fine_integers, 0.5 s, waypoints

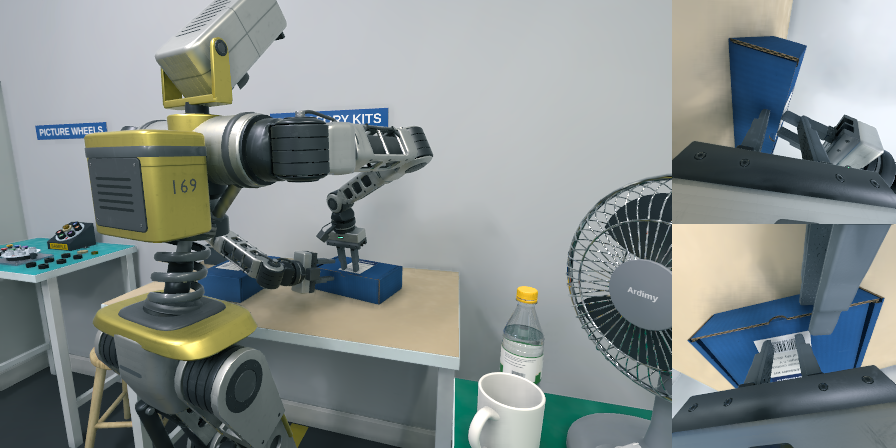R 495 -71 85, 22 -2 -97, 6 100 0, 31. L 454 -25 78, 95 -28 -17, 17 -1 99, 40. Base. Camera -439 -567 415, 85 49 -19, 50 -87 -1
49454,-7069,8459,919,29139,-151,3085,45363,-2494,7842,14420,11259,9021,3988,0,0,0

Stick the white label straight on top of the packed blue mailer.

48276,-8306,10126,384,29307,-112,4188,44054,-1523,9436,14444,11285,9030,5494,8,-5,1
